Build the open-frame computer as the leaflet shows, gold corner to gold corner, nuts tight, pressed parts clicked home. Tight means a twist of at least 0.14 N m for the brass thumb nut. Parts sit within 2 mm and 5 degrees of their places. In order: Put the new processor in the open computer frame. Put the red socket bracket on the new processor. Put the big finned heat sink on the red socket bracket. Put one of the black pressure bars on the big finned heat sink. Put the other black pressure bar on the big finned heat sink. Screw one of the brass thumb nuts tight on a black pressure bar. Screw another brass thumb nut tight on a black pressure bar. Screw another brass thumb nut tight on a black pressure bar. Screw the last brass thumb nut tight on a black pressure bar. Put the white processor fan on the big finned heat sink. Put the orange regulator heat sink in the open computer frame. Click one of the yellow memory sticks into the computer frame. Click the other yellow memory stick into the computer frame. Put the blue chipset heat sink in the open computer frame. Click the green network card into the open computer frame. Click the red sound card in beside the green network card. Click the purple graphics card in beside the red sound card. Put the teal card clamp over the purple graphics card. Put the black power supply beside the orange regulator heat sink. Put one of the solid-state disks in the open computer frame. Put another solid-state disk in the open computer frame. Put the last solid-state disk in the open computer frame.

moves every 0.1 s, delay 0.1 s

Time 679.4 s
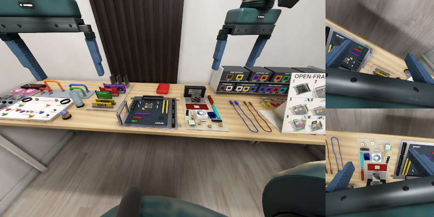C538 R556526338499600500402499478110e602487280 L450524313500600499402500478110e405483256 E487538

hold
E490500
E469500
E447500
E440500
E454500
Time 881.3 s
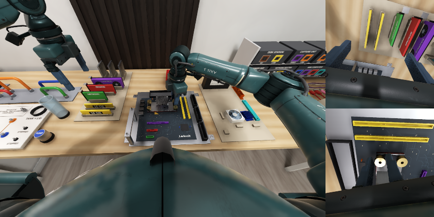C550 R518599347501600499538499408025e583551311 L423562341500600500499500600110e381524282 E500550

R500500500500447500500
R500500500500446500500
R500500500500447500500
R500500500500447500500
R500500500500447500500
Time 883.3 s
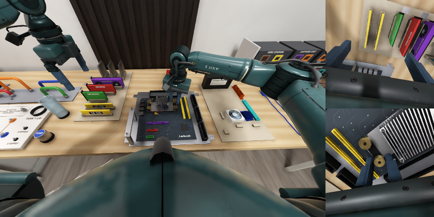C550 R518599347501600500403501526025e584544312 L423562341500600500499500600110e381524282 E500550

R500500500500446499500
R500500500500446500500
R500500500500447500500
R500500500500459500500
R500500500500480500500
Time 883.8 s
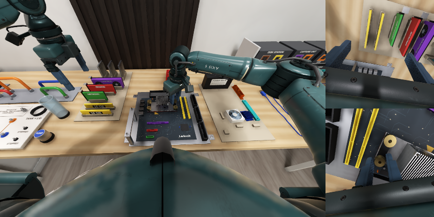C550 R518599347501600500426500433025e584543312 L423562341500600500499500600110e381524282 E500550

R500500500
hold
R500500500500500500487
hold
hold
hold
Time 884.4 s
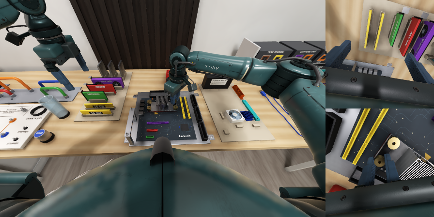C550 R518599347501600500433500426019e584543312 L423562341500600500499500600110e381524282 E500550

R500500500500513500500
R500500500500534500493
R500500500500548500504
R500500500500552500500
R500500500500553500500
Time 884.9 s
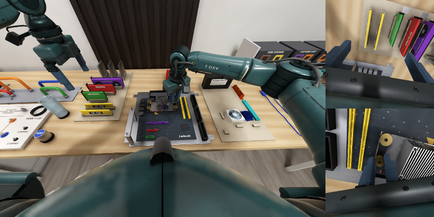C550 R518599347501600500408501461018e584543312 L423562341500600500499500600110e381524281 E500550

R500500500500554500500
R500500500500554500500
R500500500500553500500
R500500500500553500500
R499500500500553500500
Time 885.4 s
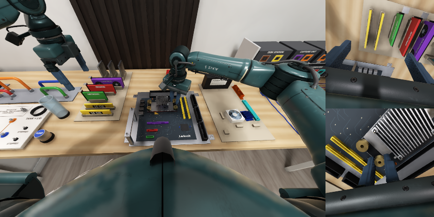C550 R518599347501600499419501558018e584545312 L423562341500600500499500600110e381524282 E500550

R499500500500553500500
R499500500500553500500
R499500500500553500500
R499500500501553500500
R499499500501553500500
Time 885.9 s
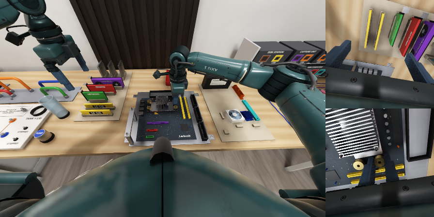C550 R518599347501600499506501600018e584546312 L423562341500600500499500600110e381524282 E500550

R499499501500553500500
R499499501500554501500
R499499501501554501500e501498500
R500499501501553500500
R500499501501553500500
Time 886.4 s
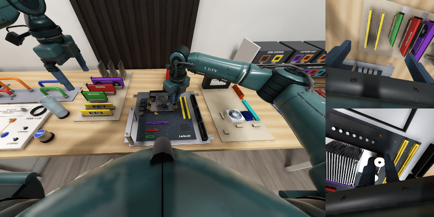C550 R518599347501600499588500547018e584547311 L423562341500600500499500600110e381524282 E500550

R500499501501553500500
R500499501500553500500
R500499501500553500500
R500499501500554500500
R500499501500554500500
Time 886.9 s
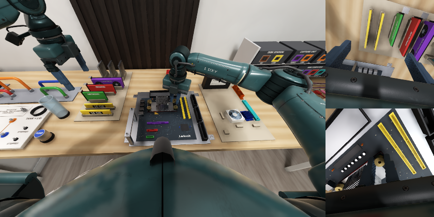C550 R518599346501600499587499450018e583549311 L423562341500600500499500600110e381524282 E500550

R500499501500553500500
R500499501500553500500
R500499501500553500500
R500499501500541500500
R500499501500520500500
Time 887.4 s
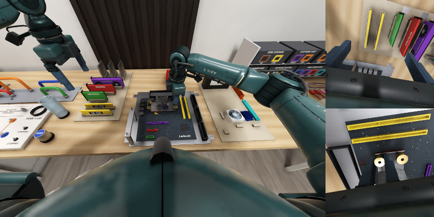C550 R518599347501600499503499400018e583551311 L423562341500600500499500600110e381524282 E500550

hold
hold
R500499501500499500510
R500499501500499500507
hold
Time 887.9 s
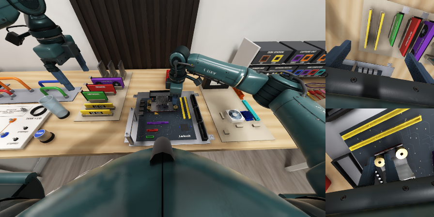C550 R518599347501600499485499401023e583552311 L423562341500600500499500600110e381524282 E500550

hold
R501500499500496500500
R501500499500478500500
R500500500500458500500
R499500500500448500500
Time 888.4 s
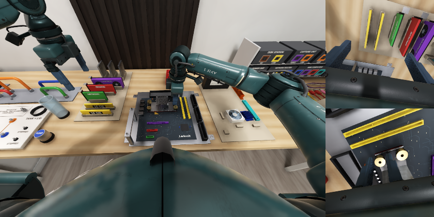C550 R518599347501600499500499400025e583551311 L423562341500600500499500600110e381524282 E500550

R500500500500446500500
R500500500500447500500
R500500500500447500500
R500500500500446500500
R500500500500447500500
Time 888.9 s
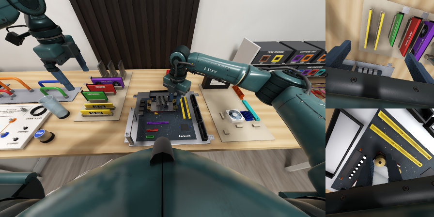C550 R518599347501600499584499446025e583549311 L423562341500600500499500600110e381524282 E500550

R500500500501447500500
R500500500501446500500
R500500500500446500500
R500500500500447500500
R500500500500447500500
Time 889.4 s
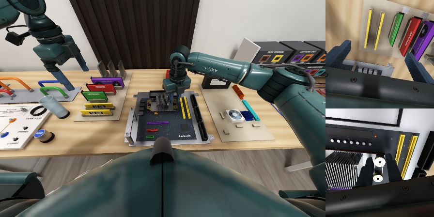C550 R518599347501600500590499544025e584547311 L423562341500600500499500600110e381524282 E500550

R500500500500447500500
R500500500500447500500
R500500500500447500500
R500500500500447500500
R500500500500446499500
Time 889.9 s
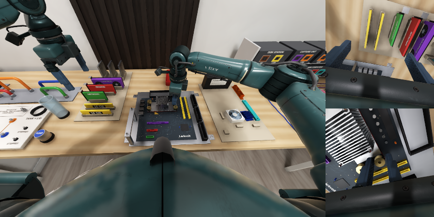C550 R518599347501600500511500599025e584545311 L423562341500600500499500600110e381524282 E500550

R500500500500447499500
R500500500500447500500
R500500500500447500500
R500500500500447500500
R500500500499447500500
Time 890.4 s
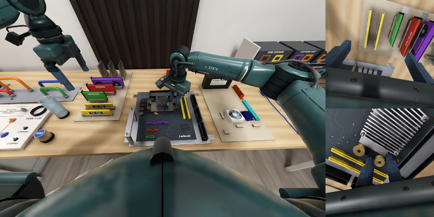C550 R518599347501600500421501561025e584544312 L423562341500600500499500600110e381524282 E500550

R500500500499447500500
R500500500500446500500
R500500500500447500500
R500500500500447500500
R500500500500450500500
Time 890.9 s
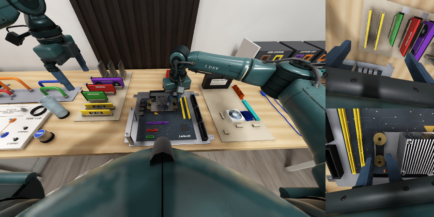C550 R518599347501600499406501465025e584543312 L423562341500600500499500600110e381524282 E500550

R500500500500469500500
hold
hold
R500500500500500500487
hold
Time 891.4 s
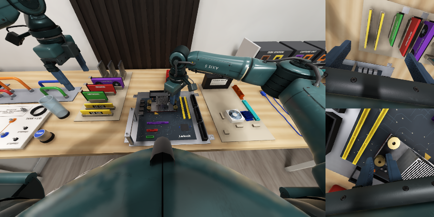C550 R518599347501600499433500426025e584543312 L423562341500600500499500600110e381524282 E500550

hold
hold
R500500500500504500500
R500500500500523500493
R500500500500543500504
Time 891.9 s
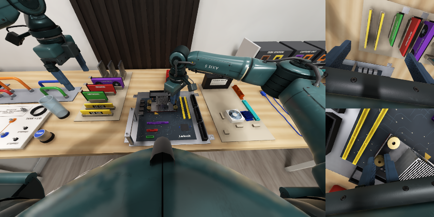C550 R518599347501600499432500427019e584543312 L423562341500600500499500600110e381524282 E500550

R500500500500551500500
R500500500500553500500
R500500500500553500500
R500500500500553500500
R500500500500553500500
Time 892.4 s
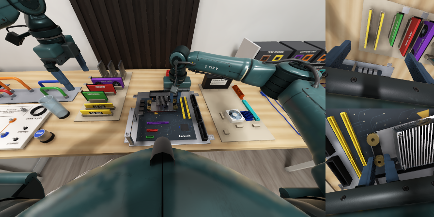C550 R518599347501600499401501511019e584544312 L423562341500600500499500600110e381524281 E500550

R500500500500553500500
R499500500500553500500
R499500500500554500500
R499500500500553500500
R499500500500553500500
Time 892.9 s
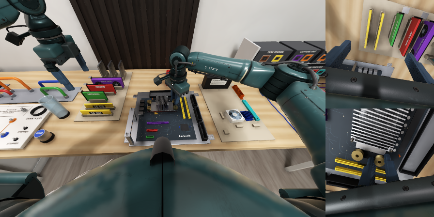C550 R518599347501600499457501590019e584545312 L423562341500600500499500600110e381524282 E500550

R499500500500553500500
R499500500500553500500
R499499500500553500500
R499499501500553500500
R499499501500554500500e500499500
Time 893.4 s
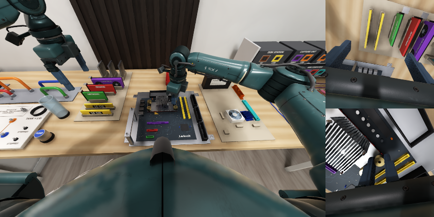C550 R518599347501600499553500585019e584547311 L423562341500600500499500600110e381524282 E500550

R499499501500554500500
R499499501501553500500
R500499501501553500500
R500499501501554500500
R500499501500554500500
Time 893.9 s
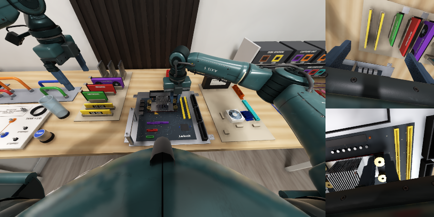C550 R518599346501600499600499499019e583548311 L423562341500600500499500600110e381524281 E500550

R500499501500553500500
R500499501501553500500
R500499501501553500500
R500499501500553500500
R500499501500554500500
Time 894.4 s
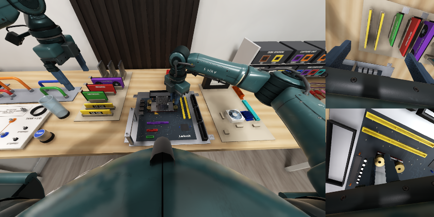C550 R518599346501600499552499414019e583550311 L423562341500600500499500600110e381524281 E500550

R500499501500550500500
R501499501500531500500
hold
hold
hold
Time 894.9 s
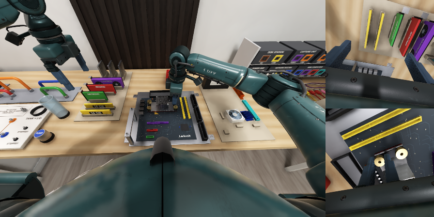C550 R518599347501600499486499401019e583552311 L423562341500600500499500600110e381524282 E500550

R500499501500500500510
R501499501500500500507
hold
hold
R500500499500487500500
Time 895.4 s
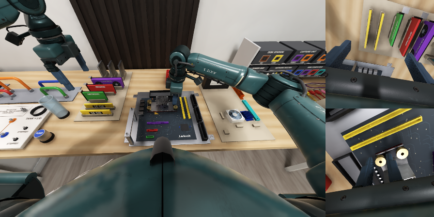C550 R518599347501600499486499401026e583552311 L423562341500600500499500600110e381524282 E500550

R500500499500466500500
R500500500500452500500
R499500500500447500500
R499500500500446500500
R500500500500446500500
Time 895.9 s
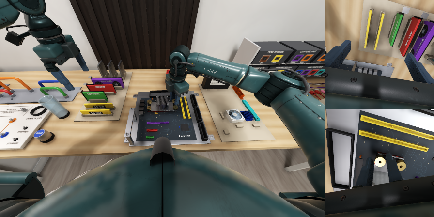C550 R518599347501600499557499418026e583550311 L423562341500600500499500600110e381524282 E500550

R500500500500446500500
R500500500500446500500
R500500500500446500500
R500500500500447500500
R500500500500447500500
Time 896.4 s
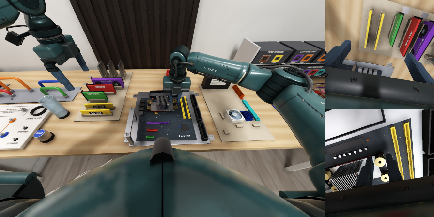C550 R518599347501600499600499506026e583548311 L423562341500600500499500600110e381524282 E500550

R500500500500446500500
R500500500500446500500
R500500500500447500500
R500500500500446500500
R500500500500446500500
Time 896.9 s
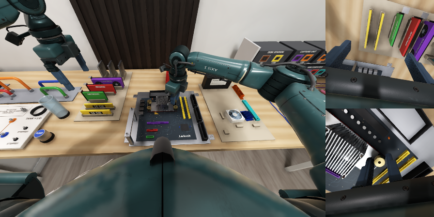C550 R518599347501600499547500588026e584546311 L423562341500600500499500600110e381524282 E500550

R500500500500446500500
R500500500500447500500
R500500500500447500500
R500500500500446500500
R500500500500446500500
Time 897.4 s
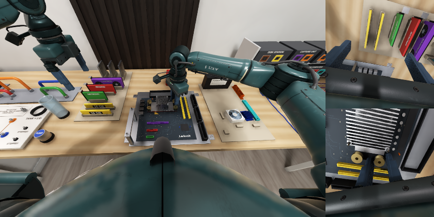C550 R518599347501600500449501586026e584545312 L423562341500600500499500600110e381524282 E500550

R500500500500446500500
R500500500500459500500
R500500500500481500500
hold
hold
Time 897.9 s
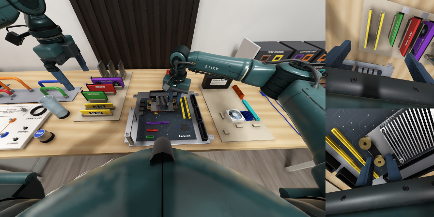C550 R518599347501600500406501534026e584544312 L423562341500600500499500600110e381524282 E500550

R500500500500500500487
hold
hold
hold
R500500500500512500500
